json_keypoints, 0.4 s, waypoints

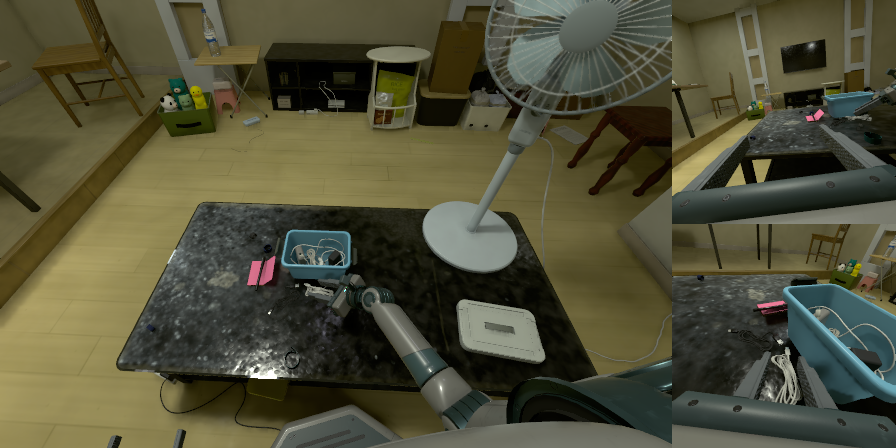R 593 -68 44, 60 56 -57, 69 -73 0, 49. L 274 366 140, 98 -16 -7, -16 -99 1, 128. Base. Head -14 49. Camera 127 -19 908, 64 -16 -75, -24 -97 0
{"right": {"points": [521.6, -135.9, 112.2, 569.5, -43.3, 43.6, 616.6, -93.1, 43.5]}, "left": {"points": [155.6, 385.9, 148.7, 261.6, 293.2, 141.0, 285.8, 439.2, 139.3]}, "base": [0.0, 0.0, 0.000], "head": [-0.242, 0.850]}

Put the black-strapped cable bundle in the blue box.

{"right": {"points": [528.9, -138.7, 83.8, 576.8, -46.3, 15.0, 623.9, -96.2, 15.0]}, "left": {"points": [155.4, 385.9, 148.6, 261.4, 293.3, 141.0, 285.6, 439.3, 139.3]}}
